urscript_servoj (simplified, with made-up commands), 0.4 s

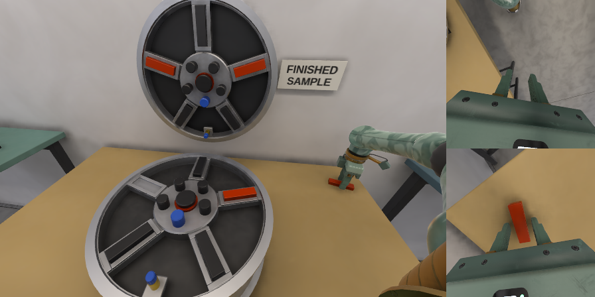R joints 100 84 -118 52 131 -78 -46, 357 -728 21, -1 0 -100, -54 84 0, 44. L joints 151 85 -117 117 156 -138 102, 385 423 269, -1 0 -100, -28 96 0, 35. Torso joints 235. Base. Head -32 34. Camera 187 -47 528, 71 -44 -56, -52 -85 0
right: servoj([1.7453, 1.4618, -2.0566, 0.9128, 2.2903, -1.3683, -0.8036])
right: rq_move(153)
left: servoj([2.6382, 1.4828, -2.0360, 2.0489, 2.7288, -2.4020, 1.7783])
left: rq_move(174)
set_torso([0.235])
set_base([0.000, 0.000, 0.0000])
set_head([-0.5527, 0.5935])

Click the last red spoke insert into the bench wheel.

right: servoj([1.7451, 1.4597, -2.0557, 0.9103, 2.2913, -1.3706, -0.8031])
right: rq_move(254)
set_base([0.000, 0.000, 0.0005])
